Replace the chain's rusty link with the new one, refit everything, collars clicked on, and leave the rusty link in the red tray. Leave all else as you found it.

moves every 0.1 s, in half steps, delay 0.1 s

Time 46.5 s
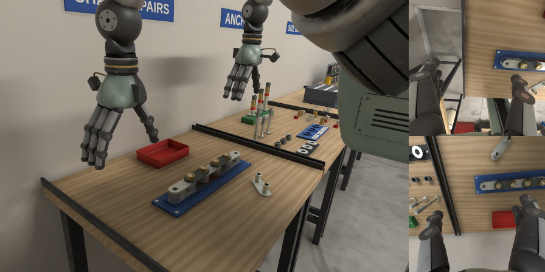C521 R538537462500600500439500420126t500425645i523588640m500574647r477588640e605444487 L465553373499600499560501580126t500576645i523426647m500426647r477426647e475455305

Ri500515489r500515489
hold
hold
Ri500504497r500504497
Li500498499r500498499
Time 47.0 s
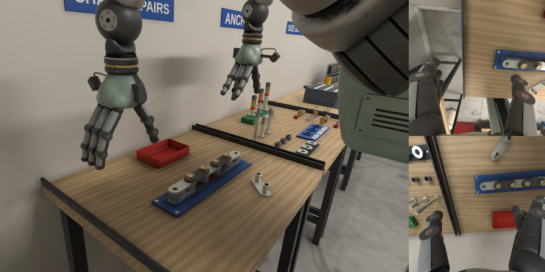C521 R538537462500600500439500420126t500424645i523601631m500574647r477601631e605444487 L465553373499600499560501580126t500576645i523426647m500426647r477426647e475455305

Ri500502498r500502498 Li500491496r500491496
Li500483491r500483491
Li500481489r500481489
Li500481487r500481487
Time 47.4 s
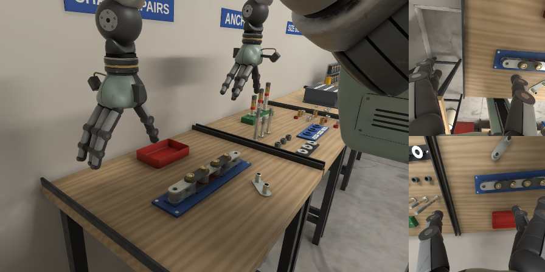C521 R539537462500600500439500420126t500424645i523603629m500574647r477603629e605444487 L465553373499600499560501580126t500576645i523411639m500426647r477411639e475455305

Li500486490r500486490
Li500492494r500492494
hold
Li500499499r500499499
hold
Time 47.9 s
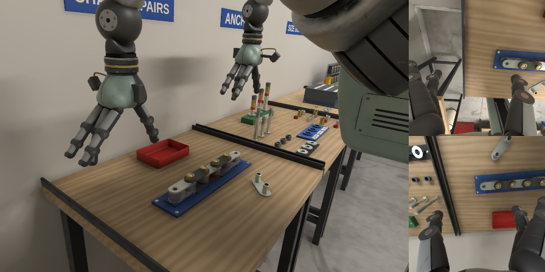C521 R539537462500600500439500420126t500424645i523603629m500574647r477603629e605444487 L465553373499600499560501580126t500576645i523398629m500426647r477398629e475455305

L500498498
L499498494500496500500
L497496490502494500500
L494496485502492500500e505494488
L492496483502490500500e508490485
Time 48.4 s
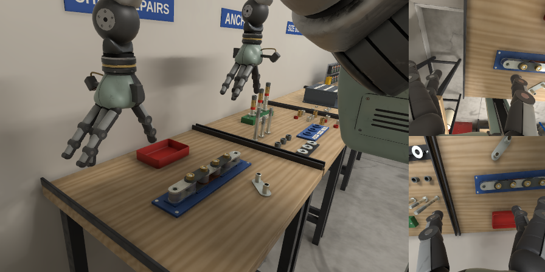C521 R538537462500600500439500420126t500424645i523603629m500574647r477603629e605444487 L464552372500600500557500582126t500576645i523397629m500426647r477397629e476454302

L490494481504490500500e510492481
L488494477504488500500e511494475
L489494473504484498500e511494473
L489494471506482499500e513494469
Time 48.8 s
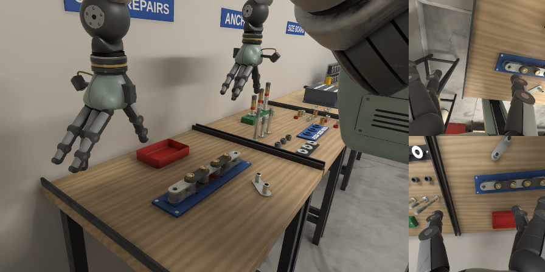C521 R539537462500600500439500420126t500424645i523603629m500574647r477603629e605444487 L461551367500600503548497587126t500576645i523397629m500426647r477397629e479453296

L487496468508480499500e516496465
L487496466508478497500e518498462
L489496467508478497500e518500460
L491498467510476497500e521504456
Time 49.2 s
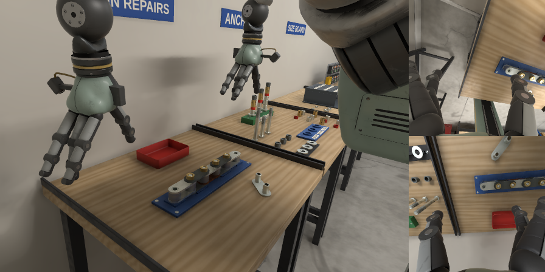C521 R539537461500600500439500420126t500424645i523603629m500574647r477603629e605445487 L458551360501600510534491594126t500576645i523397629m500426647r477397629e483453287

L493498467513474495500e521508454
L495500467513474493500e521514452
L497502468513472493500e523516452
L501506470513470491500e523520452
